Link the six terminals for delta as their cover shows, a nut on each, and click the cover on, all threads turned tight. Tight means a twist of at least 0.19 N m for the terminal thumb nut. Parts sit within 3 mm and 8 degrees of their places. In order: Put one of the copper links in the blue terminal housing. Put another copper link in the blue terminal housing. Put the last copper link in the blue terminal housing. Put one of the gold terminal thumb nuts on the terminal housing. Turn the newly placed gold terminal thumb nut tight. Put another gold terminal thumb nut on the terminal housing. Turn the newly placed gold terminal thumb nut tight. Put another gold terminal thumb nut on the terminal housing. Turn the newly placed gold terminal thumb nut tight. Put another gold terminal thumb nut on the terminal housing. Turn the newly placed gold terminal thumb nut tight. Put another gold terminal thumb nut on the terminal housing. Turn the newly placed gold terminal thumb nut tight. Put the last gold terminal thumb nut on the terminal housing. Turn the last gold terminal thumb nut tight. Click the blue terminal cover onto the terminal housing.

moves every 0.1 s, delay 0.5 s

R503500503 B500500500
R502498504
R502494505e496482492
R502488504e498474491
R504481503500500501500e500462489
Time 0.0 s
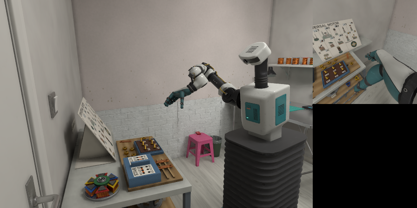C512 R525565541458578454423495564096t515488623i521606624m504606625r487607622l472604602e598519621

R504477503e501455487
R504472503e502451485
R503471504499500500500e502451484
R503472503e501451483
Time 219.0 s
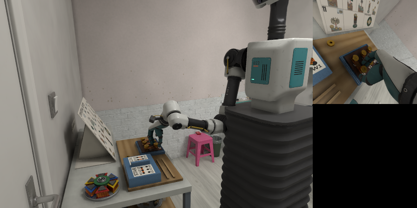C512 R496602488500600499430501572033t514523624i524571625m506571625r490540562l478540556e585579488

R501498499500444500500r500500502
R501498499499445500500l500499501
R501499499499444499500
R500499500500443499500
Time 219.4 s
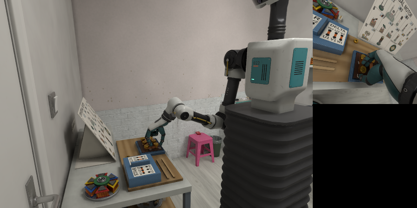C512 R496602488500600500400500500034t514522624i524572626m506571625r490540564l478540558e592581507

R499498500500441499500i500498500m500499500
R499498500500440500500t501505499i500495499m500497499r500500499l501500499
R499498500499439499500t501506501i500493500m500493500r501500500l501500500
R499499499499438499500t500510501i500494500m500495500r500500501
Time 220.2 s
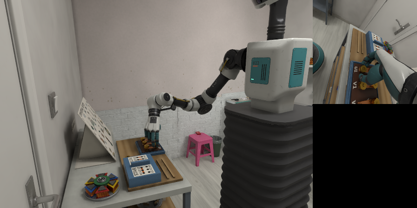C512 R496602489499600501495501400029t515525624i524568625m506569625r490540566l479539559e570565542

R502498501500500500500t501511496i499493498m500494498r500500497l500500497
Rt501511497r500500497
Rr500500497l501500497
R501498500501516500500i499493498r500500497
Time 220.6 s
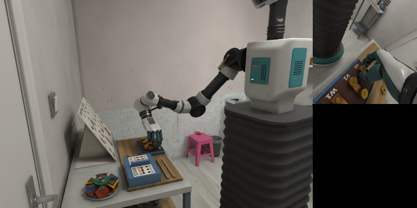C512 R495602488500600499553500415021t515530625i524565626m506566625r490540566l479539560e556564526

R502498500501538500500r500500497l501501498
R502498501500555500500r500500497l500500498
R503498501499561500500
R502498500499562501500t503509498r500501497l500500498
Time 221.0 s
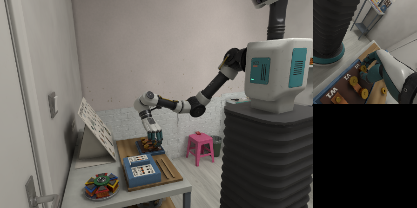C512 R496602488500600499554499416018t515531624i524565625m507564624r490540563l479539557e555564526

R502498499500561501500
R502498498500560501500
R502498498499558500500r499501499l500501499
R501498498499556500500
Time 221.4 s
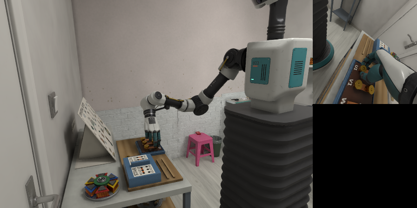C512 R496602489500600500507500400018t514531624i524564625m507564624r491540560l479539554e563565536

R501498498500556500500
R501498498501556500500t504509497r500501499l500501499
R500498498501559500500
R500498498501561500500
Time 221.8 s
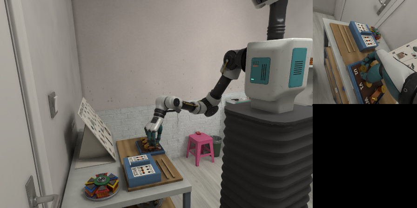C512 R496602489500600500434500425018t514531624i524564625m507564625r491541557l479540552e579569542

R500498498501562500500
R500498498501561500500
R499498498501562500500
R499498498501561500500
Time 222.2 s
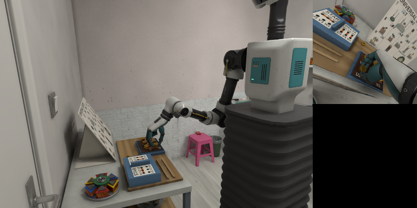C512 R496602489500600499401500489018t514531624i524564625m507563624r490542557l478541551e591580520

R499498498501562500500
R499497498501554500500t502507499i499497500m500499500r500501500
R499497499501533500500t501501500i500499500m500499500r500501500
R499497499500513500500t501498500i500502500m500502500r500499500
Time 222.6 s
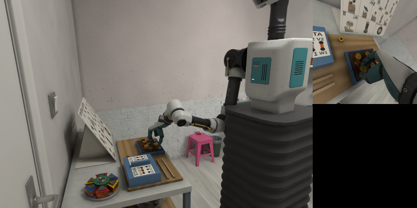C512 R496603488500600499423501564018t515530624i524564625m507563624r490542556l478541551e590580494

R500498499t501497500i500504500m500504500r500499500
R501498499500492500500t501495500i500507500m500507500r500499501l500499501
R501497499500471500500t501494500i500506500m500507500r500499504l501498503
R502497499500452500500t501496500m500504500l500499505
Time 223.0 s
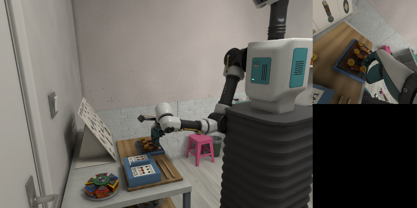C512 R496602488499600500486500599019t514530624i524564626m506563624r490542556l478541551e576575484

R503496500500441500500r500499506l500499504
R503497500501439500500m500500501
R502498501501439501500r500500504l500500502
R501499501500439501500r500500502l501500502
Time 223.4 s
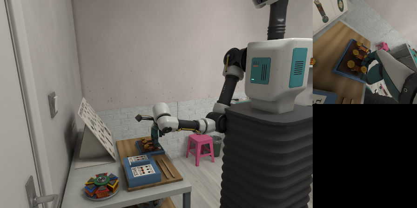C512 R496602488500600500485500599028t514525624i524569625m506568625r490541557l478541551e574574483

R500499500500439501500r500500502
R500498499500440501500l500500502
R500498499500442500500l500500502
R501498499500444500500
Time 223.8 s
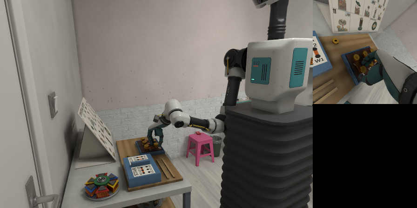C512 R496602488501600500421501561034t515522624i524571625m507571625r490540563l478539556e587579490

R501499499499445499500
R501499500499445499500
R500499500500443499500
R499499500500442500500t500503500i500498500m500498500
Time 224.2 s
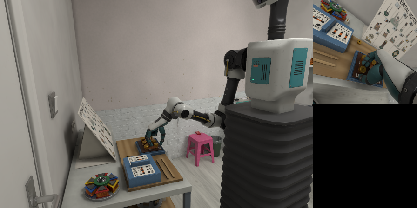C512 R496602489499600500401499486034t515522624i524571625m507571626r490540565l478539558e592581513

R499499500500440500500t500504500m500497499
R499499500499439499500t500502500i500497500m500496500
R499499499500438499500t500509500i500495500m500495500
R500499499500441499500t500503500i500495500m500495500
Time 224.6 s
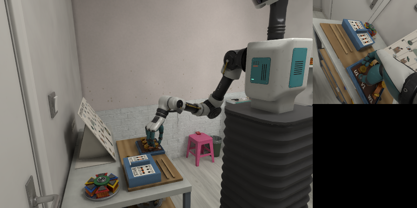C512 R496602489500600500436500423034t515522624i524571625m507571626r490540566l479539559e582572539

R501498498500459499500t500503500i500495500m500495500
R501497500500480498500t500503500i500499500m500495500
Rt499500500i500499500m500499500
Rt500505499i499497499m500499499l500500499
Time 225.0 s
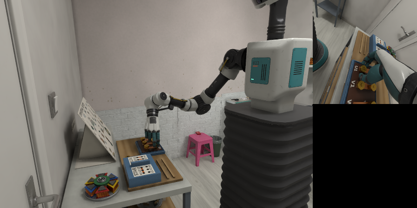C512 R496602489499600500510500400028t515525624i524568625m507568625r490540566l479539559e567565540

Rt500508497i499494498m500496497r500500497l501500497
R501499500501510500500t501510497i499493498m500494497
R501499500501532500500r500500497
R502498501500551500500r500500497l501500498
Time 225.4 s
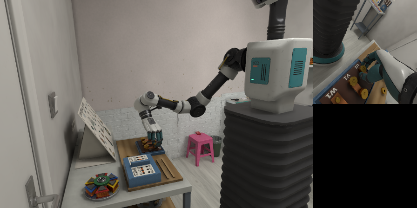C512 R496602488500600499554499416020t515529624i524565626m506563626r490540566l479539559e556564526

R502498501500560501500l500500498
R502498500500561501500r500500497l500500498
R502498499499561500500t502507498m499494498r500500497l500500498
R502498499499560500500
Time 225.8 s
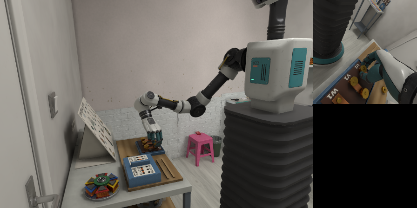C512 R496602488500600500547500412018t515531624i524564625m507563625r490540563l479539557e556564527

R501498499499559501500r500501498l500501498
R501498499500557501500
R501498499500556501500
R501498499500556500500r499501499l500501499
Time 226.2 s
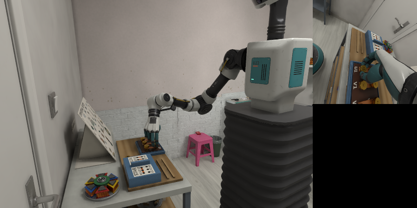C512 R496602489500600501473501404018t514531623i524564625m507564625r491540560l479539554e570565542

R501498499501557500500
R500498499501560500500
R500498498501562500500t501509498r500501499l500501499
R500498498501561500500
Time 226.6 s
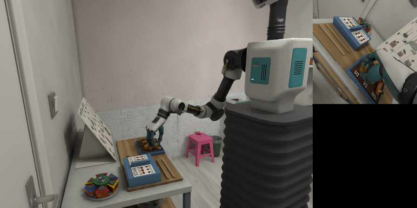C512 R496602489500600499414500449017t515531624i524564625m506563625r491541558l479540552e585574536

R500499499501561499500
R500499499500562499500
R500498499500561500500
R500498499501558500500t501507498i499497499m500498499r500501500
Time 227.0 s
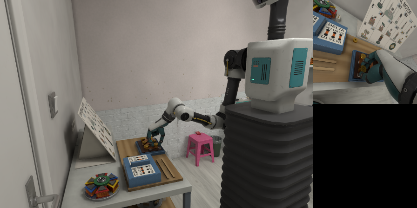C512 R496602489500600499403500523018t515530624i524564625m506562625r490541557l478541552e593581507

R500498499501538500500t501503500i500499500m500499500
Rt501499500i500501500m500501500r500499500
Rt501497500i500503500m500503500r500499500
R501498500500497499500t501495500i500506500m500505500
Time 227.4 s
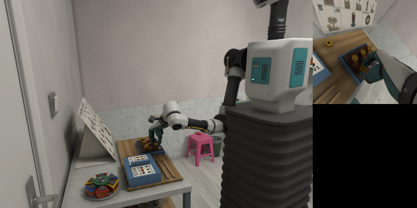C512 R496603488500600499450501586017t515530624i524563625m506562625r490542556l478542551e585579488

R501498500500478499500t501493500i500507500m500508500r500499504l500498504
R501497500500457500500t500495500m500506500l500499503
R502497500500443500500r500499507l501498506
R503497500500440501500l500500503
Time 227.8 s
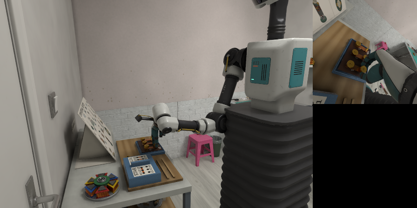C512 R496602488499600500491500600020t514529624i524564625m506564625r490542556l478542551e574574483

R502498500500439501500m501501500r500500504l500500503
R501499500500439501500l500500502
R500499500500438501500r500500502
R500498500500439501500
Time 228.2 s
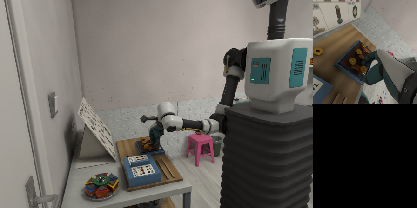C512 R496602488500600500457500590033t515522624i524571625m506571625r490541560l478541554e579576485

R501498500500442500500l500500501
R501498499500444500500
R501499499500445500500
R500499499499445500500l501499501
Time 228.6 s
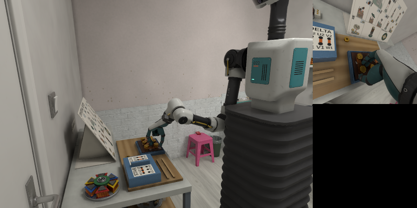C512 R496602488500600500405500531035t515522624i524571625m507572625r490540565l478540558e591581498

R500499499499443499500
R500498500499442499500i500499500m500499500
R499498500500440499500t501502500
R499499500500440499500t501507499i499497499m500497499r500500498l500500498
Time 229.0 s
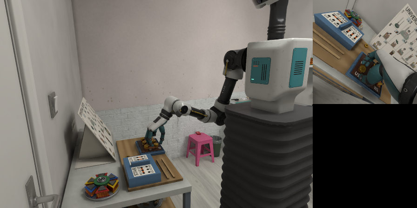C512 R496602489499600501410500456035t515522624i524571625m507572625r490540566l478540559e589578525

R499499499500439499500t500511500i500490500m500489500r499500500l500500499
R500499498499439499500t500502500i500499500m500499500
R500498498499452499500t500504500i500498500m499498500r500500499l500500499
R501498499500474499500t501506498i499497499m499499499r500500497l501500497
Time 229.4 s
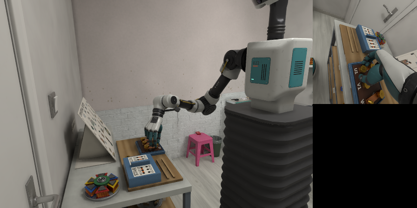C512 R496602489499600500465500406034t515522624i524571625m507571625r490540566l479539560e576567544

Rt501510498i499493499m500494499
Rt500507498i500495499m500496499r500500497l501501497
R502498500500500500500t500502500i500497500m500499500r500500497
Rt501503499i500497499l500500498
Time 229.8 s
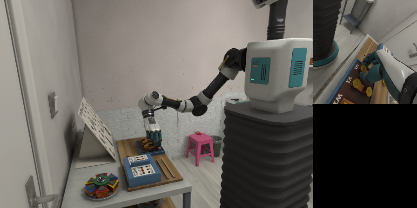C512 R496602489499600500542500409023t515529624i524566625m507566625r490540565l479539559e560565532

Rt501504499m500498499r500501497l500500498
R501498500500505500500t501506498i499496499m500497499l500500498
R501499500500525500500t501506499r500501498l500501498
R502499501500546500500r500501498
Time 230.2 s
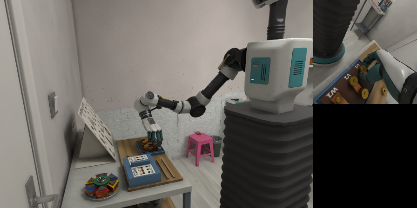C512 R496602489500600499554500416018t515531624i524565625m506564625r490540562l479540555e555564526

R503498501500558500500t501506499i499495499l500501499
R502498500500560500500t501507498m500497499r500501499l500501499
R502499499500561500500t502508498i499494499m500495499r500501499
R502499498500560501500i499493498
R501499498499559501500r499501499
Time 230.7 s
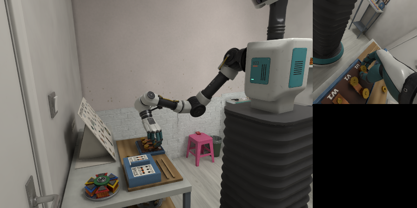C512 R496603488500600500544500410019t515531623i524565625m506564624r490541558l479540553e557564529

R501499498500557501500m500495498
R501499498500556500500
R501499498500555500500
R500499498501557500500
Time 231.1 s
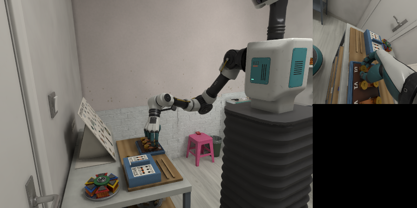C512 R496602489501600500469501405018t515532624i524565625m506565625r490542557l478541551e573566544

R500499499501560500500
R500499498501561500500
R500499498501562500500
R500499498501562499500
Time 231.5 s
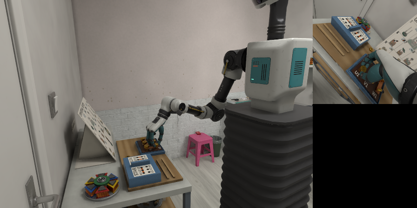C512 R496603489500600499412500452018t515531624i524564625m506564625r490543556l478541551e587576531

R499499498501561499500
R499499499501561499500
R499498499501561499500i499496499m500497499
R500498499501546500500t501504499i500499500m500499500
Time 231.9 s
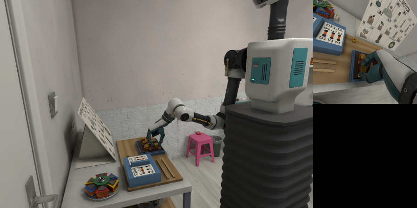C512 R496603488500600498404500526018t515531624i524564625m506563624r489543556l478541551e593581503

R500498499501524500500t501500500i500501500m500501500
Rt501498500i500503500m500503500
Rt501496500i500505500m500505500
R501498499500484499500t501494500i500506500m500507500r500498502l500499502
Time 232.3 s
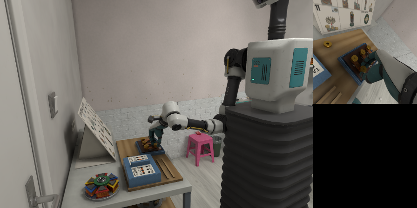C512 R496603488500600499452501588018t515530624i524563625m506563624r489543556l478541551e583578487

R501497499500462499500t501494500r500499504l500499503
R503496499500445500500t501497500i500503500l501497504
R502497500500440501500t500499500m501503501r500499506l501499505
R502498501500439501500
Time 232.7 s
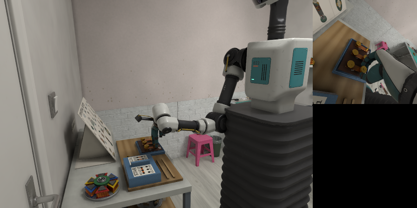C512 R496603488499600500491500600021t514528624i524564625m506565625r489543556l478541551e574574483

R501498500500439501500r500499505l501500503
R501498500500438501500r500500502
R501498500500439501500r500500502l500500502
R501498499500440501500l500500501
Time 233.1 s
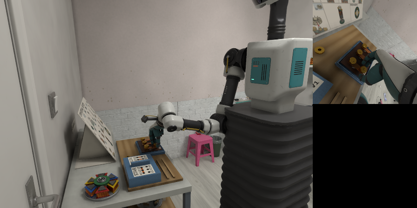C512 R496602488500600499453501588033t515522624i524570625m506571624r490541560l478540554e582577486

R501498499500443500500
R500498499500444500500
R500498499499445500500
R500499499499445499500
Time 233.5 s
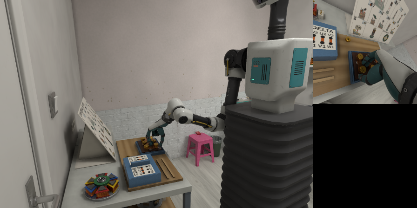C512 R496602488500600500404500528034t515522624i524571625m506572625r490540565l479539558e592581502

R500499499499443499500
R500498500500440499500t500501500
R499498500499439500500t500506499i500498500m500498499r500500499l500500499
R499498499499439500500t500508500i500493500m500492500r501500500l501500500
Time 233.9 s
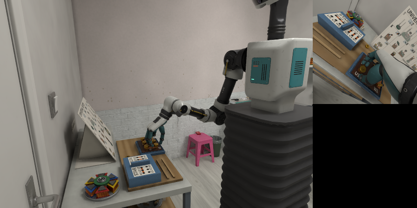C512 R496602489500600501412500453034t515522624i524571625m506572625r490540566l478539559e587577530

R499499498499439499500t500501500i500500501m500499500
R500499498500447499500t501504500i500498500m500498500r500500499l500500499
R501498499500467499500t501509498i499495499m500496499r500500497l500500497
Rt501511498l501500497
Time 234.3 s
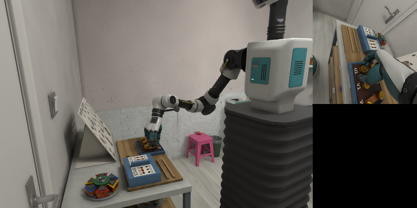C512 R496602489500600501468501405034t515522624i524571625m506572625r490540566l478539559e573566544

Rt499497501i500496501m500496501r500500501l500500502
Rt500499500i501500500m500501500
R501498499501501500500t500504499i500498499m500499499r499500501l500500501
R501499500501518500500t501509497i499496498m500497498r500500497l501500497
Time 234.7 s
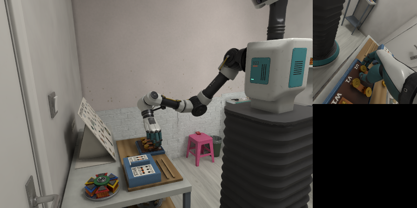C512 R496603489499600499544500410026t515527624i524569626m507568625r491540566l479539559e558564529

R501499500500540500500t501510498l501500497
R502498501500555500500i499495499m500496499r500500497l501501497
R503498500499560500500r500500497l501501498
R502498499499560500500l500500498
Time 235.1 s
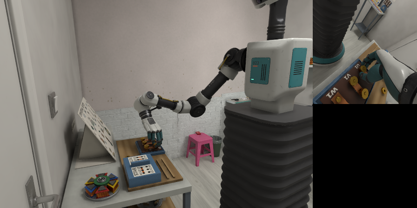C512 R496602489500600499554499416021t515529624i524565626m506565625r490540565l479539559e555564526

R502499498499561501500r500500497l500500498
R501499498500559501500l500500498
R501498498500558501500
R500498498500556500500r500501498l500501498
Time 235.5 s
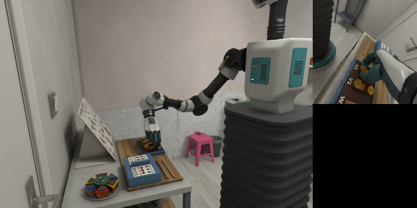C512 R496603489500600500514500401018t515532624i524566625m507565624r490540562l479539556e563565537

R500499498500555500500t502509498i499494499m499495499
R500499498501556500500
R500499498501558500500t503510497r499501499l500501499
R500499498501560499500
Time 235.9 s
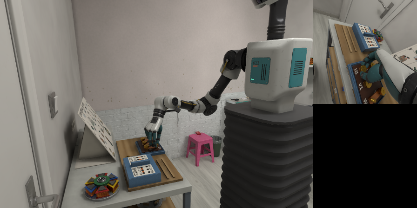C512 R496603489500600499440500420018t514532624i524565625m507565625r490540559l479540554e580569543

R500499499501562499500
R499499499501561499500t502511497r500502499
R499499498501561499500
R499499498501562499500
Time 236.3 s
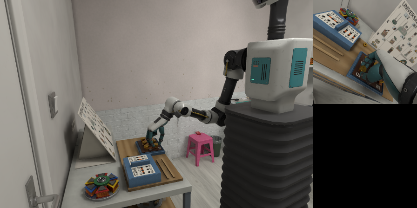C512 R496603489500600498402499482018t514531624i523564625m506564625r491541557l479541552e591580519

R499499499501562499500
R500498499501552499500t501506498i500498499m500499499
R500498499501530499500t501501500i500501500m500499500
R500498499501511499500t501498500i500503500m500502500
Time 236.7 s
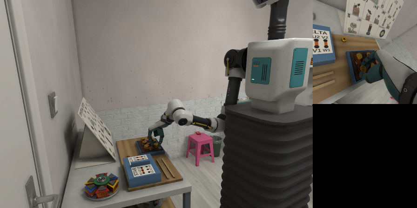C512 R496603488499600498418501557018t515531624i523564625m506563625r490542556l478541551e590580494

R501498499500502499500t502496500i500505500m500504500
R502498499500490499500t502493500i500507500m500508500r500499502l500499501
R502497499500469499500t501494500r500498504l500499503
R502497499500450499500r500497505
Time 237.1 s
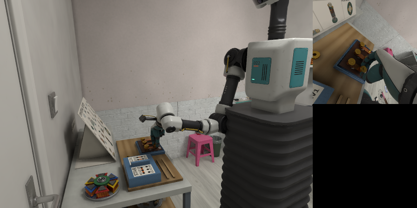C512 R496603488499600499482501598018t513530624i523563625m506563625r490543556l478541551e576575484

R502496499500441500500t500499500m501502501r500499506l501499505
R502498500501439501500m501502501
R502498501501439501500r500500504l500500503
R501499501500439501500t501503500i500499500m500499500r500500503l500499503
